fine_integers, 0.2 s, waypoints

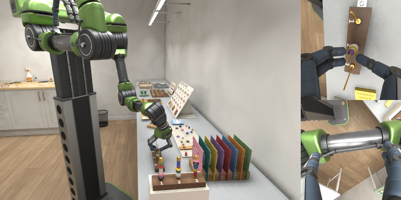R 267 -212 1560, 0 0 -100, 100 0 0, 126, tips 0 -75 146, 12 74 147, -12 74 147. L 520 65 930, -26 -6 -96, 71 66 -23, 17, tips 0 18 130, 12 -17 131, -12 -16 131. Base. Camera 983 -590 1437, -59 76 -27, 79 61 -1
26725,-21175,156007,-22205,-22198,-7,12610,0,-7484,14560,1152,7361,14675,-1151,7361,14675,52049,6544,92992,-11857,-26675,2373,1746,0,1788,12988,1151,-1699,13092,-1152,-1637,13054,0,0,0

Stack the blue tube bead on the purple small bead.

26709,-21131,156016,-22207,-22200,-2,12610,0,-7483,14560,1151,7361,14675,-1152,7360,14675,51051,9415,98261,-11878,-26728,2267,1289,0,1688,12988,1152,-1685,13154,-1151,-1600,12988,16,57,-8
